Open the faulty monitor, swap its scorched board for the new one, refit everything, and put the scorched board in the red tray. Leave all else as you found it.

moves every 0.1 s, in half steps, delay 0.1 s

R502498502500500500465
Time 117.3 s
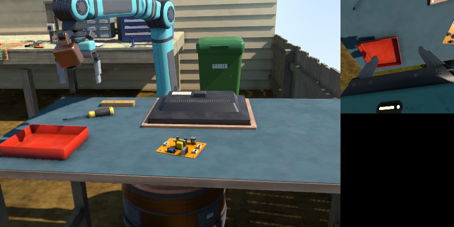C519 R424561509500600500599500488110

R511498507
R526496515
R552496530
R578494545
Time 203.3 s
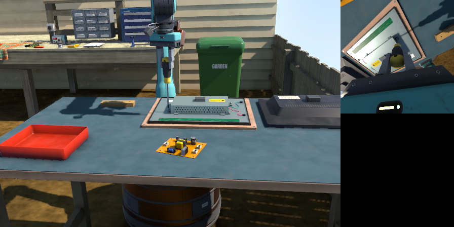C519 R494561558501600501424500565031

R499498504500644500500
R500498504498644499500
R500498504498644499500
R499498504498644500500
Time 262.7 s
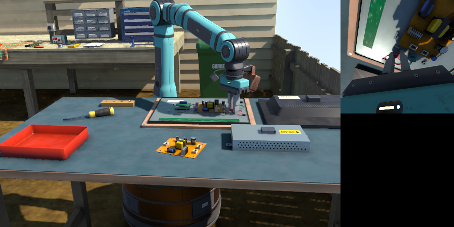C519 R557604549500600500447500585016

hold
R499496502
R499490502
R499478502
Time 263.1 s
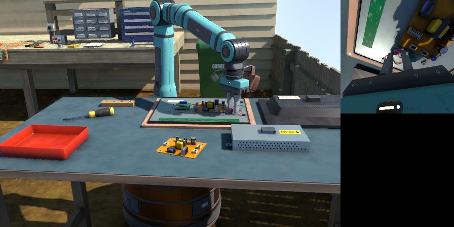C519 R557604549500600500447500585024

R499460502
R496438502500502500500
R482426510500510500500
R453422522500528500500
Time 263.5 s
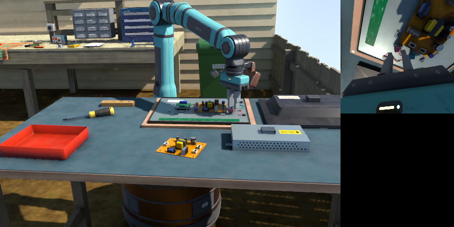C519 R557597549500600500447500585024

R418434539500548500500
R386458551500566500500
R370480560500574500500
R369494561499576502500
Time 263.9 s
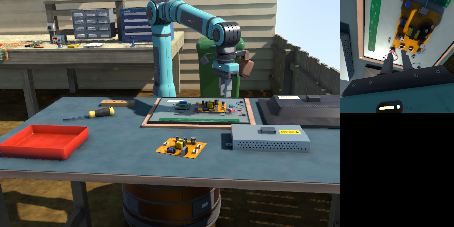C519 R544588555501600500471500596024

R381504555500570502500
R405520545500556502500
R433530531500540502500
R461536520
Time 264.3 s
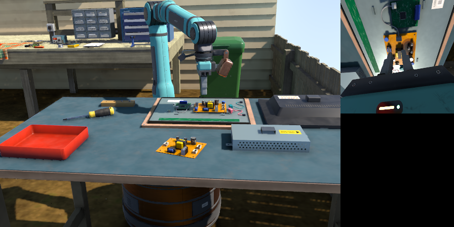C519 R526590563501600500507500600024

R481528510
R493518505
hold
hold
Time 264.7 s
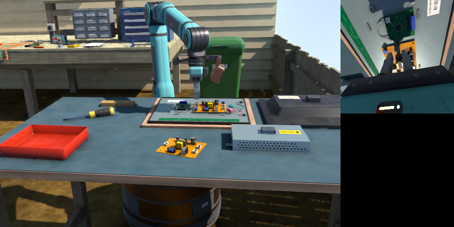C519 R523594564500600500514500599024

R500498502
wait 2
R500514502
R500528502
R500538502
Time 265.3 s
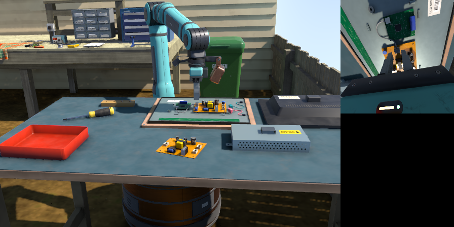C519 R523595564500600500514500599024

R500536502
R500526502
hold
hold
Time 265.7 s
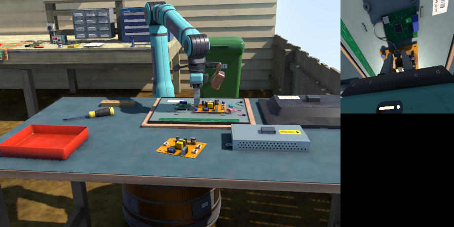C519 R523601564500600500513500599024

hold
hold
R500498502500502500476
hold
hold
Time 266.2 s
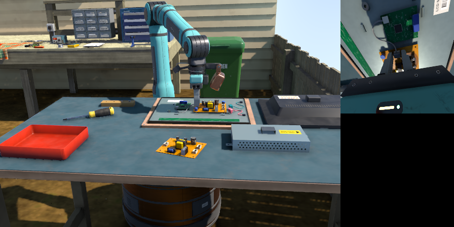C519 R523601564500600500514500599016

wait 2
R500492502
R500486502
R500480502
R500476502
R500476502498500498500
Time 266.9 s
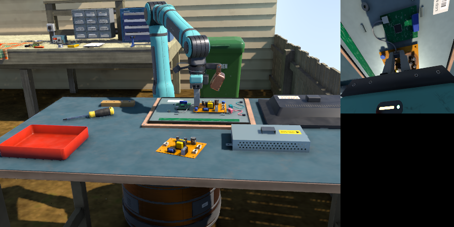C519 R523601564499600501514499599016

hold
hold
hold
hold
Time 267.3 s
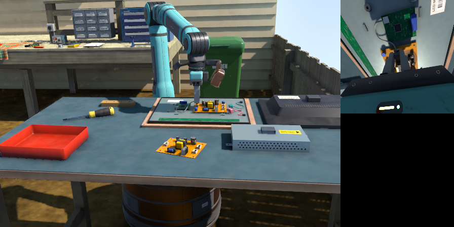C519 R523598564500600500514500599016

hold
R495498505500488500500
R489498510500476500500
R480496519500456500500
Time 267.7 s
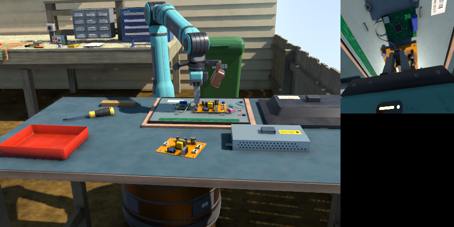C519 R522598565500600500510500600016

R474496525500442500500
R469496529500430502500
R466498530500426502500
R467502530500428502500
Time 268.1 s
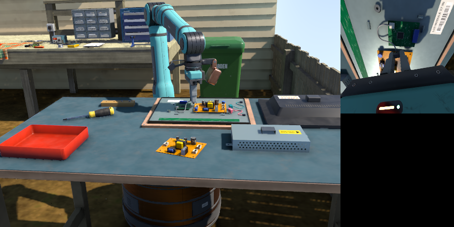C519 R518598568500600500475500597016

R471506525500436500500
R479514518500454500500
R488522512
R494520506
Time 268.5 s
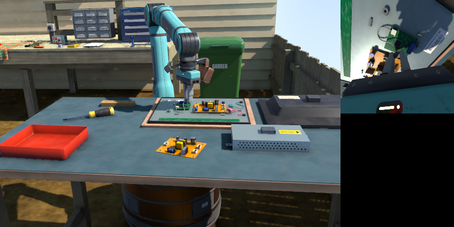C519 R514600572500600500449500586016

hold
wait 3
R502498501500500500510
R502498501500500500508
hold
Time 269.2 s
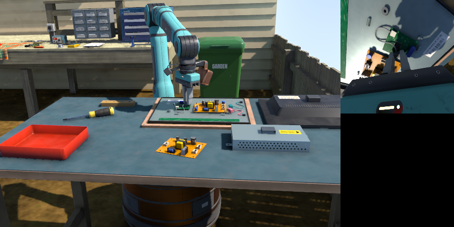C519 R514602572500600500447500585016

hold
R499498502
hold
R499490502
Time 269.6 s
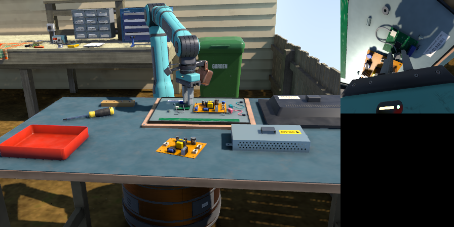C519 R514602572500600500447500585024

R499478502
R502460501
R505440503500502500500
R527432502500514500500
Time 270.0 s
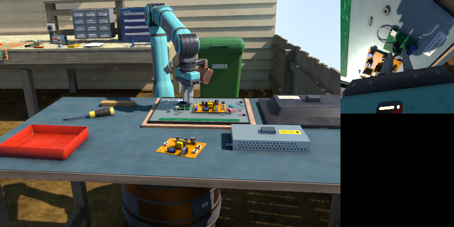C519 R514598572500600500447500585024

R562436503500532500500
R598454503500552500495
R630476504500568500500
R641494504500576500500
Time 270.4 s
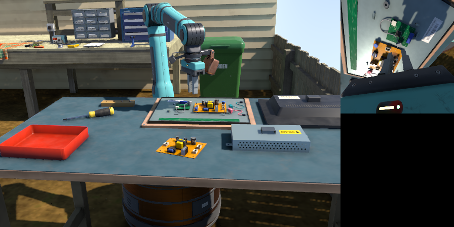C519 R524589572499600500464500593019

R642504505501576498500
R624516505500566498500
R598530505498552498500
R566538505498534498500
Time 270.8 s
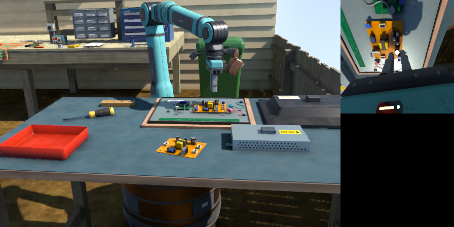C519 R545590572499600500502500600019

R536540504500520498500
R516530502
R504518501
hold
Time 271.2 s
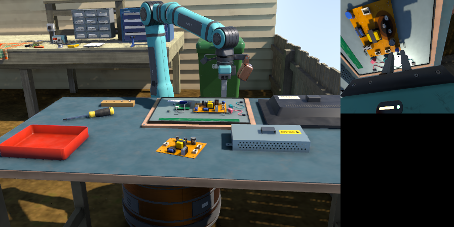C519 R552596572500600500514500599019

hold
hold
R498514502
R498530502
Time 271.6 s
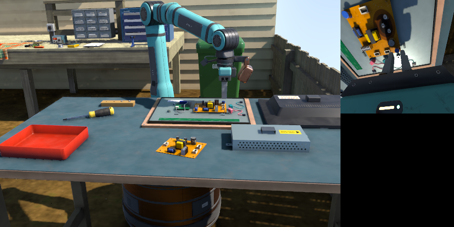C519 R552597572500600500514500599019

R498542502
R498540502
R500526502
hold
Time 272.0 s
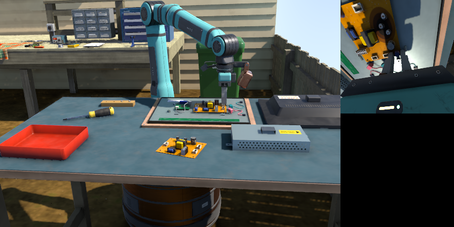C519 R551603572500600500514500599019

R500504502
hold
hold
R498500502500500500481
hold
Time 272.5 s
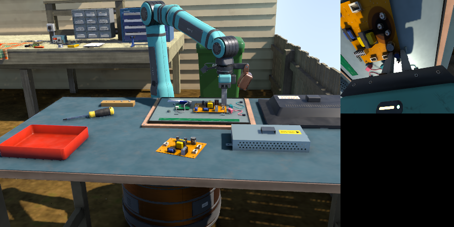C519 R552604572500600500514500599013

hold
hold
R498500502500500498500
R498498502497500494500
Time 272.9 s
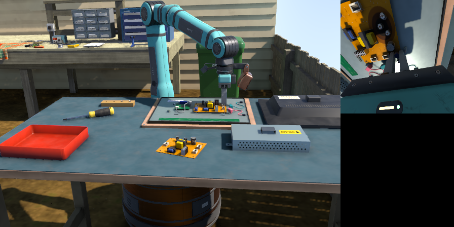C519 R552604572500600500514500599012

R498498502497500490500
R498496502496500488500
R498496502498500486500
R500496502498500488500
